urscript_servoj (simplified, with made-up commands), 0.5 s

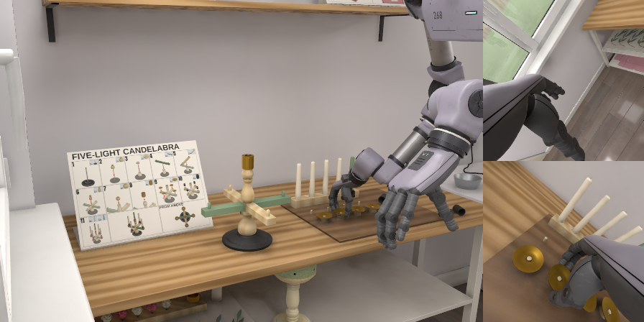R joints -34 12 72 -43 -41 115, 132 -453 37, 0 0 -100, 27 -96 0, 49, tips 15 13 124, 23 78 126, 5 78 125, -11 40 64, -27 38 57. L joints -22 10 132 0 -82 0, 318 326 304, -15 17 -97, -99 4 16, 96, tips 15 12 123, 26 -105 124, 5 -106 125, -16 -106 122, -40 -102 103. Torso joints 790. Base. Camera 735 995 618, -17 -95 -26, -98 17 0
right: servoj([-0.5849, 0.2094, 1.2651, -0.7504, -0.7191, 2.0135])
right: rq_move(124)
right: set_thumb([0.015, 0.013, 0.124])
right: set_index([0.023, 0.078, 0.126])
right: set_middle([0.005, 0.078, 0.125])
right: set_ring([-0.011, 0.040, 0.064])
right: set_little([-0.027, 0.038, 0.057])
left: servoj([-0.3854, 0.1756, 2.3072, 0.0029, -1.4303, 0.0019])
left: rq_move(0)
left: set_thumb([0.015, 0.012, 0.123])
left: set_index([0.026, -0.105, 0.124])
left: set_middle([0.005, -0.106, 0.125])
left: set_ring([-0.016, -0.106, 0.122])
left: set_little([-0.040, -0.102, 0.103])
set_torso([0.790])
set_base([0.000, 0.000, 0.0000])

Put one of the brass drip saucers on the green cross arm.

right: servoj([-0.6108, 0.1981, 1.5187, -0.6687, -0.8956, 1.8139])
right: rq_move(134)
right: set_thumb([0.015, 0.015, 0.124])
right: set_index([0.023, 0.077, 0.125])
right: set_middle([0.005, 0.077, 0.126])
left: servoj([-0.3844, 0.1775, 2.3071, 0.0040, -1.4308, 0.0030])
set_base([0.000, 0.000, -0.0003])
